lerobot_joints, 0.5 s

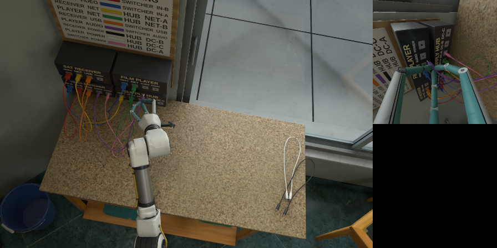R joints 36 11 -13 98 26 -70 -141, 804 -147 293, 79 35 -51, -62 47 -63, 6, tips 0 -13 200, 7 2 199, -7 2 199. Torso joints 448. Base. Camera 179 -307 1419, 45 -3 -89, 11 -99 8
{"j1.pos": 35.7, "j2.pos": 10.7, "j3.pos": -13.1, "j4.pos": 98.1, "j5.pos": 25.8, "j6.pos": -70.4, "j7.pos": -141.2, "grip.pos": 3, "thumb_x.pos": 0.0, "thumb_y.pos": -13.2, "thumb_z.pos": 199.5, "index_x.pos": 7.3, "index_y.pos": 1.6, "index_z.pos": 198.9, "middle_x.pos": -7.1, "middle_y.pos": 1.6, "middle_z.pos": 199.0, "t1.pos": 447.9, "forward.pos": 0.0, "left.pos": 0.0, "turn_left.pos": 0.0}

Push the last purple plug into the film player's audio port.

{"j1.pos": 39.1, "j2.pos": 11.1, "j3.pos": -13.6, "j4.pos": 93.8, "j5.pos": 28.0, "j6.pos": -71.1, "j7.pos": -141.9, "grip.pos": 1, "thumb_x.pos": 0.0, "thumb_y.pos": -13.0, "thumb_z.pos": 199.5, "index_x.pos": -4.8, "index_y.pos": 0.3, "index_z.pos": 194.8, "middle_x.pos": 4.9, "middle_y.pos": -0.1, "middle_z.pos": 194.6, "t1.pos": 447.9, "forward.pos": 0.0, "left.pos": 0.0, "turn_left.pos": 0.0}
